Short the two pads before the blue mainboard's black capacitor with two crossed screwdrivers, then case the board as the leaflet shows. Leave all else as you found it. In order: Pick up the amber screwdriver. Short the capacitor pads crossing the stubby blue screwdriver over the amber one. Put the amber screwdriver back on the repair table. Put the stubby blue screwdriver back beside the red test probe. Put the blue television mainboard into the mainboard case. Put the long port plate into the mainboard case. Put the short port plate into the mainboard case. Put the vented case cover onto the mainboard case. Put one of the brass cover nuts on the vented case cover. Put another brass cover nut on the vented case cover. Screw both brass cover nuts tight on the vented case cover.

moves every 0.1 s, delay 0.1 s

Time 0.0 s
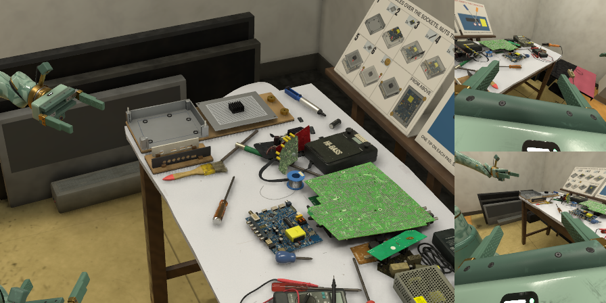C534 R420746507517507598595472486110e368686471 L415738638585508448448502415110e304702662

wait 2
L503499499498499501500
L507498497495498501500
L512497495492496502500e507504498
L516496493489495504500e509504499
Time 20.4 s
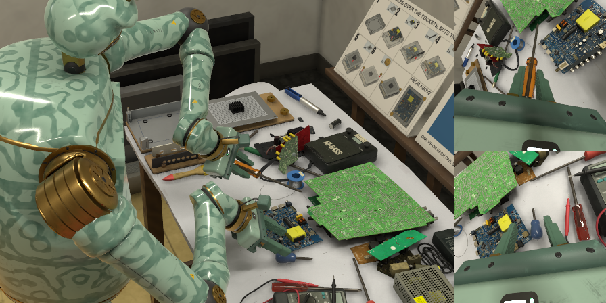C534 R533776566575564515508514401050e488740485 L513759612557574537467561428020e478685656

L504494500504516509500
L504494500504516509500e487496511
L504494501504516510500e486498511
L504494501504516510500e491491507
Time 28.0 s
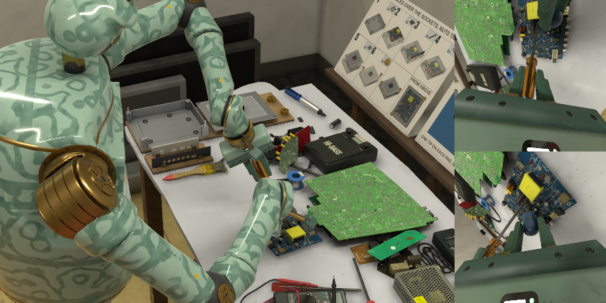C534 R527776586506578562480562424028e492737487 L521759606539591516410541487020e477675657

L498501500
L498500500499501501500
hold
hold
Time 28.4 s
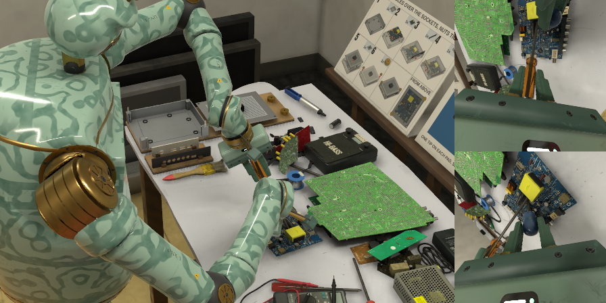C534 R527776586506578562480562424028e492737487 L521759606540591515410541487020e477675658

hold
hold
L499500500501500501500
hold
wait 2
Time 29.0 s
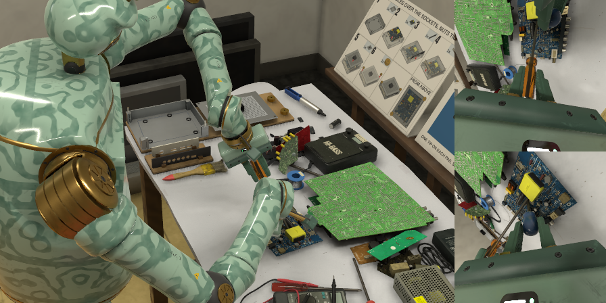C534 R527776586506578562480562424028e492737487 L521759606539591515410541487020e477675658

R500500499 L499500500501500501500
hold
hold
R500500500
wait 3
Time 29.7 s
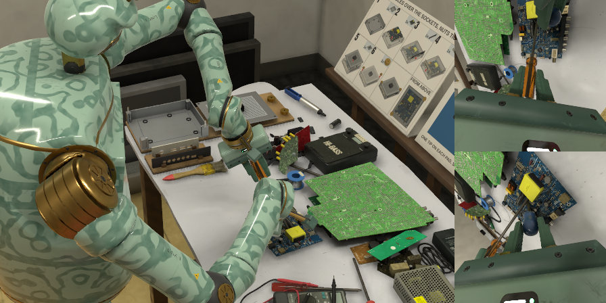C534 R527776586506578562480562424028e492737487 L521759606539591516410541487020e477675658

hold
R500500499500500501500 L499500500500500500500
R500500499501499501500 L498501500
L498501501499500500500
R500500499 L498501501499500500500
R501500499500500501500
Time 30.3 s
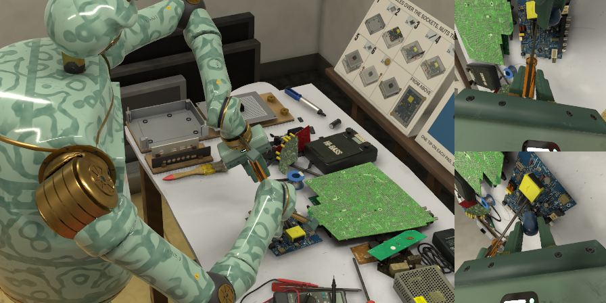C534 R527776585504578563480562424028e492737487 L521759606540590515410542486020e477676658

L499500501500500500500
R501500499500499500500 L499501501500500500500
R500500499501499500500 L498501501499500500500
hold
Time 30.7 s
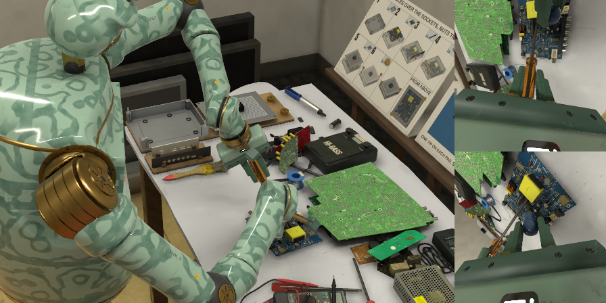C534 R527776585503577563480563425028e492737486 L520760607541590514411543486020e476676659

L498500500500500500500
hold
R500500500
hold
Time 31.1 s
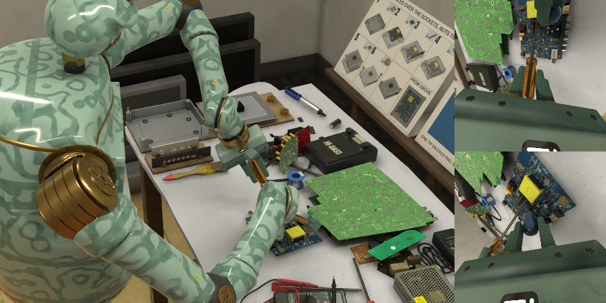C534 R527776585503577564480563425028e492737486 L520760607542590514411544485020e475677660

hold
R499499500499500500500 L501497499501501502500
R498498501499501499500 L502494499503501503500
R497498501499501499500 L503493498504500503500
R497497501499501499500 L503493498503499502500
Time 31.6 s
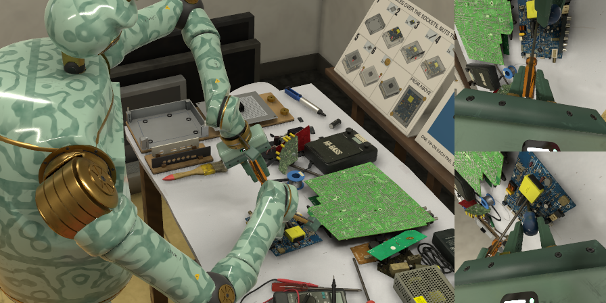C534 R527776585504577563480563425028e492737486 L520759607540591515410542487020e476676658

R498497500499501499500 L504493499503499502500
R498498500499501499500 L503494499503500502500
hold
hold
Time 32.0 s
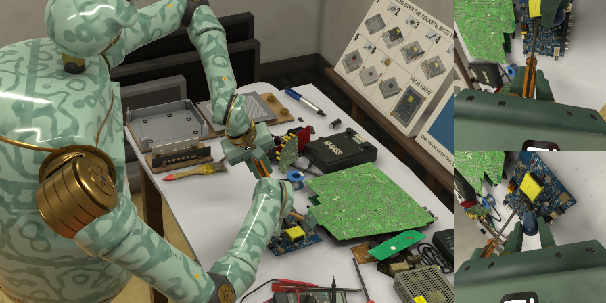C534 R526775585506578562480562424028e492737486 L522757606537591520409539488020e479673655

L500499500
hold
hold
R500500500 L498500500
R499501501 L497502501
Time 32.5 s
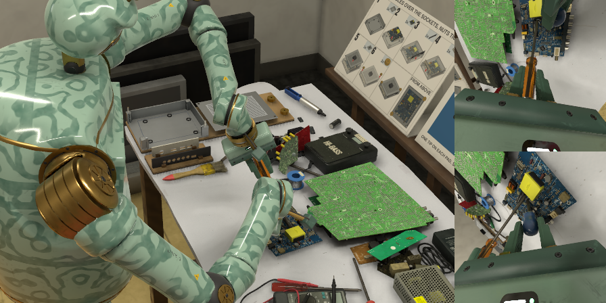C534 R526775585506578562480562424028e492737486 L522757606537591520409539488020e480673655

R499501501 L497503501
R499501500 L498502500
L498501499
R500500500 L499501499
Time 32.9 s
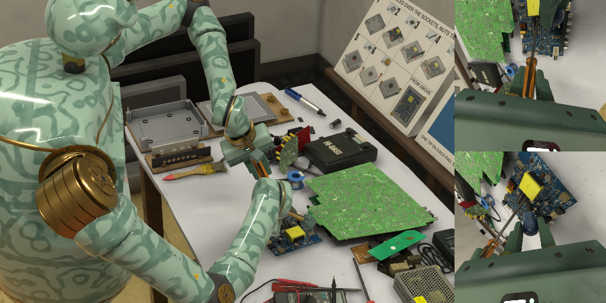C534 R526776586506578562480562424028e492738487 L521758606537591520409539488020e479673655

R500500500 L500502499
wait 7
L499500500
hold
R501500500
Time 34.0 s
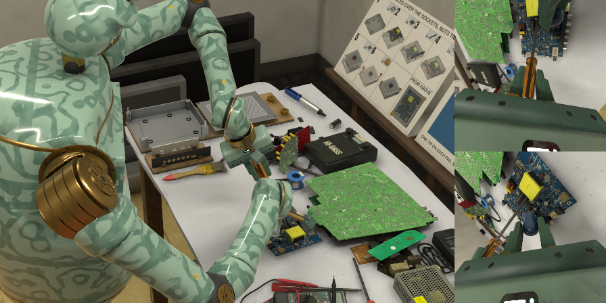C534 R526776586506578562480562424028e492738487 L521759606537591520409539488020e480674655

hold
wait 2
L499500499
hold
hold
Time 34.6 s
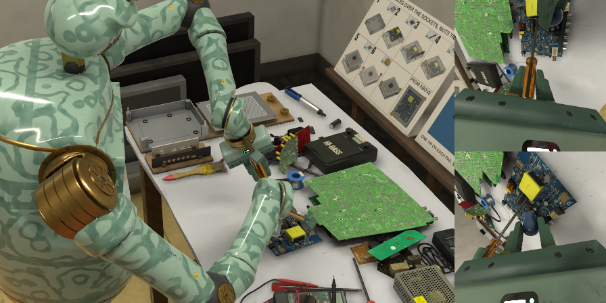C534 R526776586506578562480562424028e492737487 L521759606537591520409540488020e480674655

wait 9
R501501500
hold
hold
hold
hold
hold
hold
hold
hold
L501496500500501502500
R500499499 L502492501
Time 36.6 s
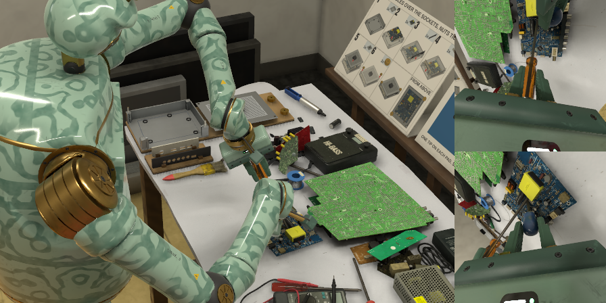C534 R526776586506578562480562424028e492737487 L521759606537591520409539488020e480674655

R497491498 L500488506500500502500
R495482496499501499500 L495487512
R496477493497501495500 L492488515499497498500
R499479490494501490500 L490492515498493495500
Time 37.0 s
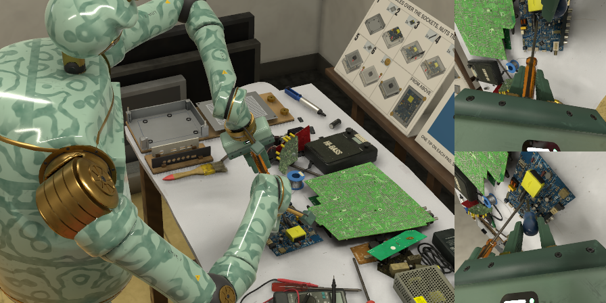C534 R526771584508579561480561423028e492737485 L520754609535592520408537488020e477671657

R502490488492501487500e501500497 L492498509498488493500
R504500487490501486500 L494503503497485491500
R505505487490501485500 L495505500497484491500
R505506487490502484500 L495505500496484490500
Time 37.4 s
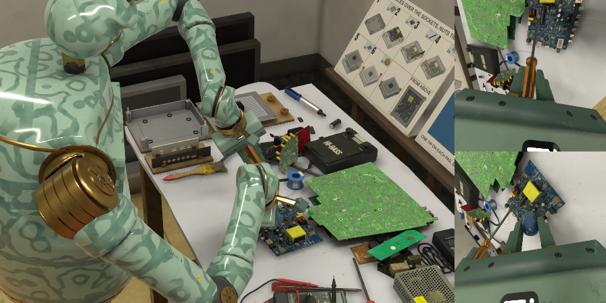C534 R527768579524583551491554416028e493737483 L517754612541588523417546470020e473672661

R504506487490502484500 L495505499496484490500
R505506486490502485500 L495505499496485490500
R505506486490502485500 L495505499496485491500
R504505486490501485500 L495505499497484491500
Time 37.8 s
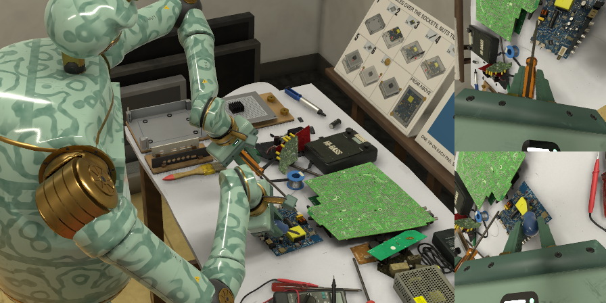C534 R529771573544582538499542409028e492738483 L515756612548583528433555450020e475676660

R504505486490501484500 L495504499497484490500
R505505486490502484500 L495505499496484490500
R505506487490502484500 L495505500496484490500
R504508487490502485500 L495505500497485491500
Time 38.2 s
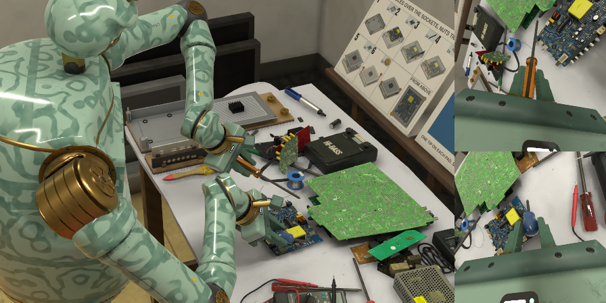C534 R531773567563574525506528404028e490739482 L513758612551578536456560433020e478681657

R503518488491501487500 L496503499498491494500
R503526491493501489500
R502525495496501494500 L499499500500499500500
R500519498
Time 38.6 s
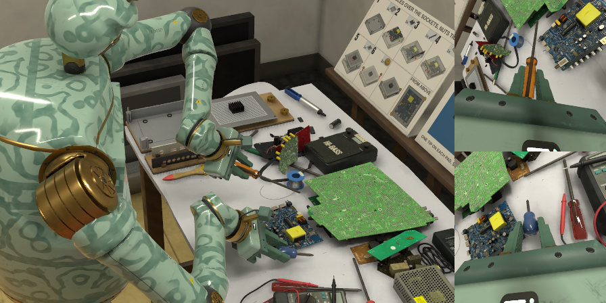C534 R533782563576564515508514401028e487741482 L512759612553575539468561427020e480684654

R499511500500500500500
R499504500500500500512
hold
hold
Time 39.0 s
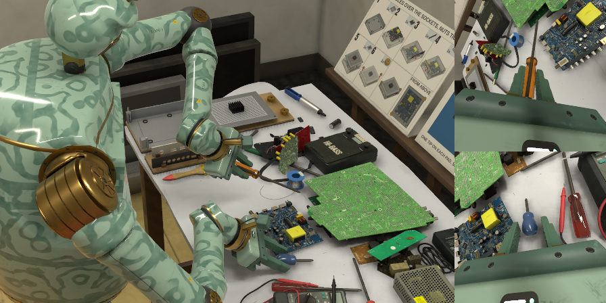C534 R533786563576563515508514401040e486742483 L512759612552575540468561427020e480684654

hold
hold
hold
R500477498500498500500 L497502500498493495500
R501457496499496500500 L495505500496487491500
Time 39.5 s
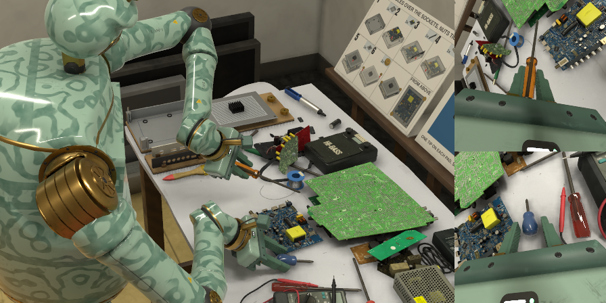C534 R533786563576563515507514401040e486742483 L512759612552575540468561427020e480684654

R505461488498491499500 L494505499496484490500
R509476481497485499500 L494505500497483490500
R511487476497482499500 L495505500497483490500
R511492476497481499500 L494505499496484490500
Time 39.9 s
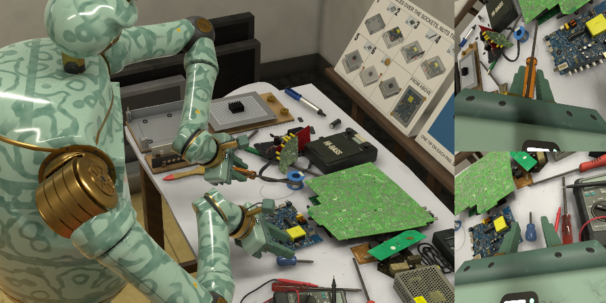C534 R535772558574563523521512403040e492737473 L510761612553571547493559420020e483689651

R510494476497481499500 L493505499496484490500
R509494476497481499500 L493505500496484490500
R509494476497481500500 L493506500496484490500
R509495476496480500500 L493506500496483490500
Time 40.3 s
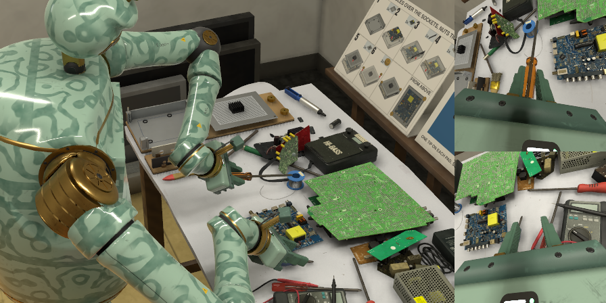C534 R539769548566564540546507412040e498725455 L508764612551566556521553418020e486694645

R509495476496480499500 L493505499496483490500
R509495475497481499500 L493505499496484490500
R509495475497481500500 L493505499496484490500
R508495477497482500500 L493505500496483490500
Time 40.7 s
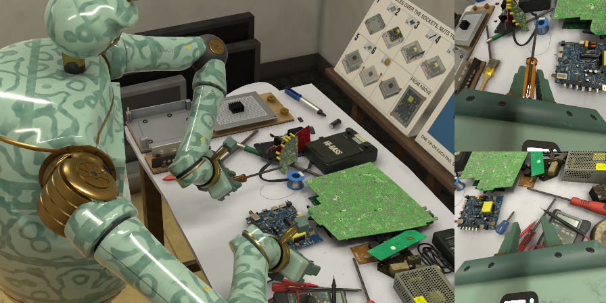C534 R543767538553566553569502428040e500711440 L505766612546562564548543423020e490695638

R506496485498488500500 L493506499496483491500
L493506499496484491500
L492506499496484490500
L492506499496483490500
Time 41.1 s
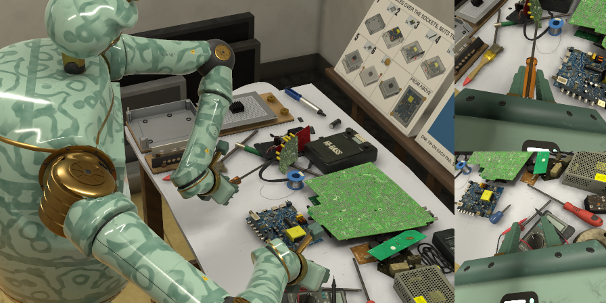C534 R545766532544567560581500441040e501701435 L502769611538560570570531436020e494694631

L493506499496484490500
L493507499496484490500
L492509499496484490500e501506494
L492512499496484491500
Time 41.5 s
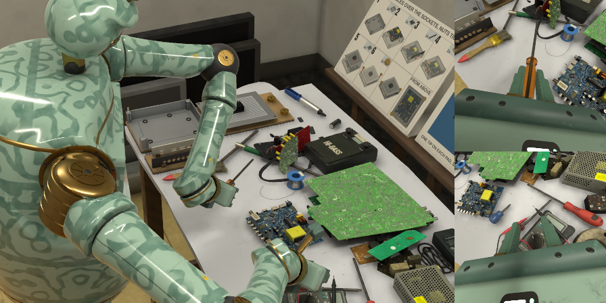C534 R545766532543567560581500441040e501701435 L499772611530559575587515454020e496694625

L493520499496486492500
L495528498497488493500
L496528499498493496500
L498522500
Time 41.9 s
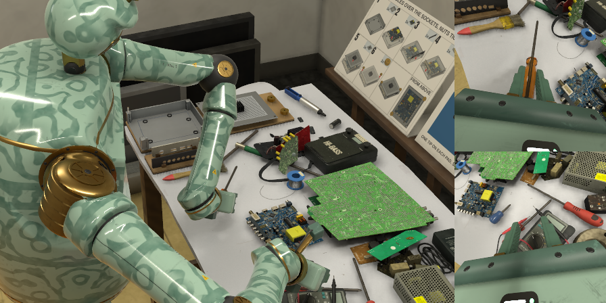C534 R545766532543567560581500441040e501701435 L496781611520559578596502473020e495701622

L499512500
L500504500499500499516
hold
L499499500500500500500
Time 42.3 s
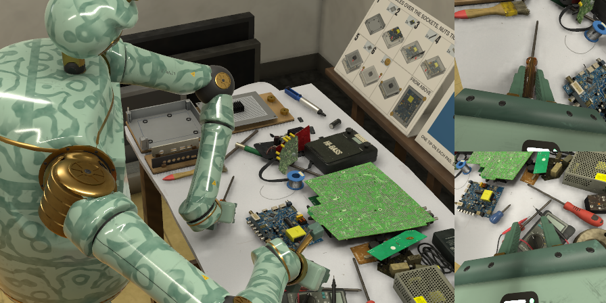C534 R545766532543567560581500441040e501701435 L496787611520560577597500475027e493706622

hold
hold
hold
L502480499500503500500
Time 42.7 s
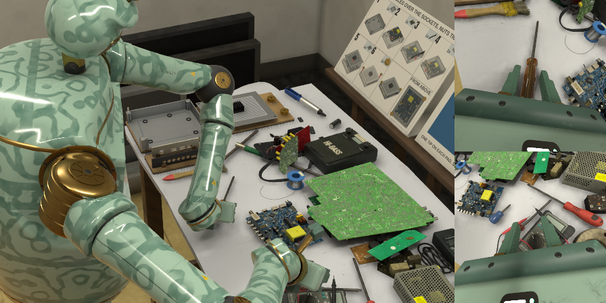C534 R545766532543567560581500441040e501701435 L496787611520560577597500475036e493706622

L504463498500506501500e508470505
L509467497500511501500e505476507
L513483496500516502500e500490508
L515493495500518502500e497500509
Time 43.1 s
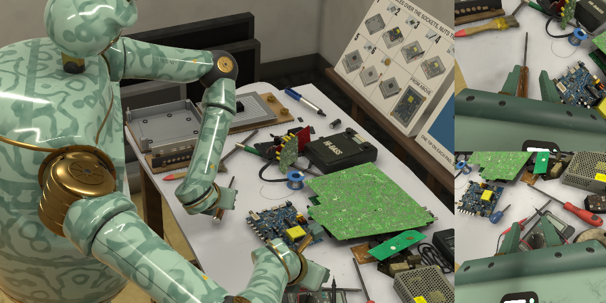C534 R545766532543567560581500441040e501700435 L499776610528561574593501464036e495698624

L515497494501519501503
L514499494500519501500
L514499494500519502500
L514499494500519502500
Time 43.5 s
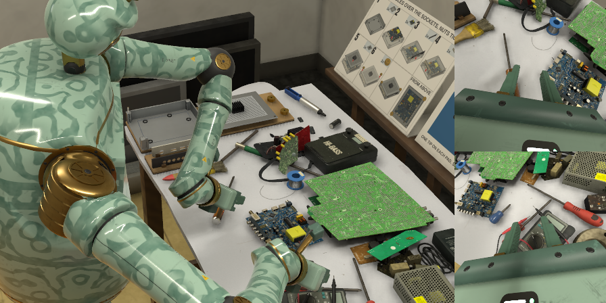C534 R545766532543567560581500441040e501701435 L505775607546562564580503440039e494698629

L514500493500519502500
L513500493500519501500e488505520
L513500493499519501500e484507524
L513500494499519502503e484505523
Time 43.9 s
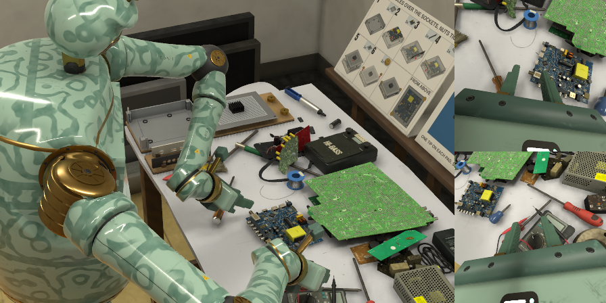C534 R545766532543567560581500441040e501701435 L511775604560563549560506420039e490700636

L513500493500519502500e486501521
L513499493500519501500e487498519
L513499493499519501500e488496519
L512500493499519502500e488495519
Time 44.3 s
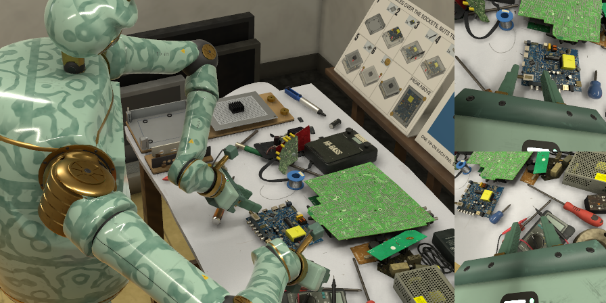C534 R545766532543567560581500441040e501700435 L517775601569565531536507407042e484701645

L512500492499519502500e488494518
L512499492500519502500e489491516
L511499493500519502503e490490514
L511500493499519502500e489491515
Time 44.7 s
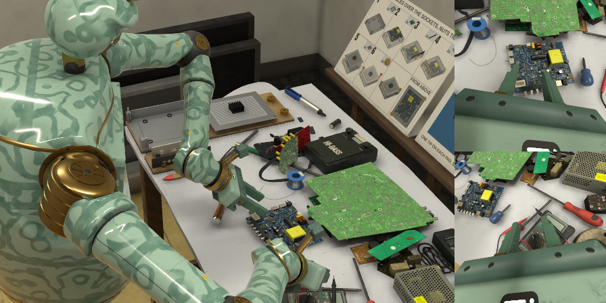C534 R545766532544567560581500441040e501701435 L522775598573568511508508401042e479698652

L511500492499520502500e487494515
L511499492499519502500e486495514
L511499493499519502500e490493511
L510500493499519502500e493492509
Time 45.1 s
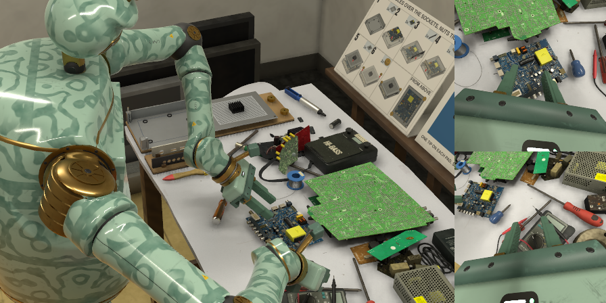C534 R545766532544567560581500441040e501701435 L527775594571570491480507402045e474696657

L510500493499519502500e496491506
L510499493499519502500
L510499492499519502503
L510499492500519502500
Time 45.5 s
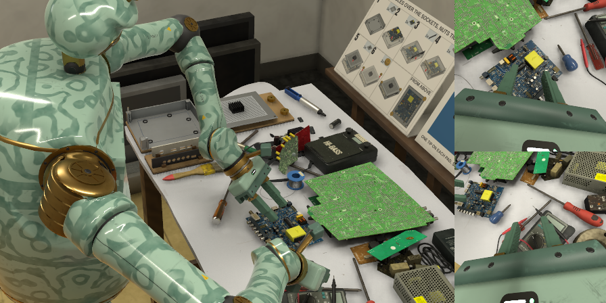C534 R545766532544567560581500441040e501701435 L531775591564571471454505412045e473691660

L509500493500518502500
L509499494499518502500
L508499494499519503500
L508499493500519502500
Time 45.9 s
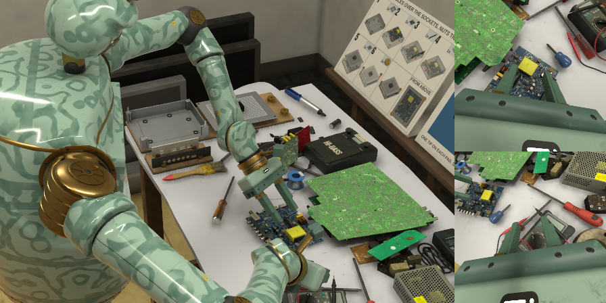C534 R545766532544567560581500441040e501701435 L535775588551573454431503428048e477685657

L509499493500519502503
L509500494500519502500
L507499495500517502500
L504499496500510502500
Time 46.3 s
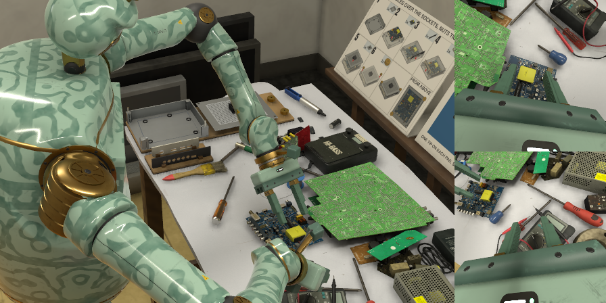C534 R545766532544567560581500441040e501701435 L539775586535574442414501450051e484680651

L501499498500504501500
hold
hold
hold
hold
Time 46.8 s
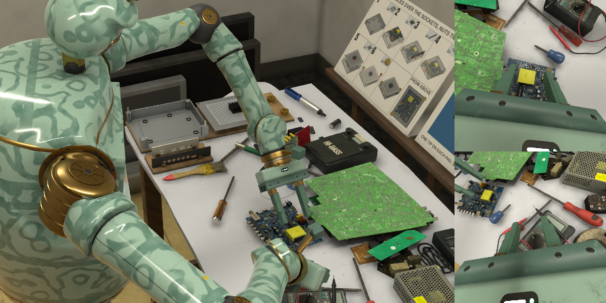C534 R545766532543567560581500441040e501701435 L540775585530574440410500455051e486680648

L501514500500499500496
L501527501
L501526501
L500516501
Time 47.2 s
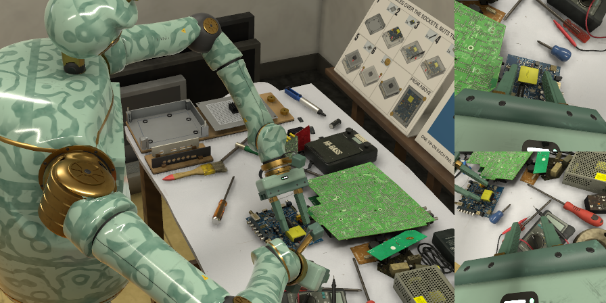C534 R545766532543567560581500441040e501701435 L540783585530574440411500455047e486685647

L499507500
hold
hold
L500499500500500500460
